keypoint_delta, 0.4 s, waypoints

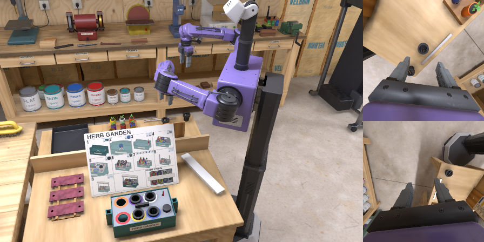R 58 840 1789, 0 100 0, 59 0 -81, 54. L -53 968 1545, 0 100 0, -70 0 72, 68. Base. Camera 1152, 2 59 81, 100 -4 0

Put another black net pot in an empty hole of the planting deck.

R500500500 L501636497500500502501501503 B500500500
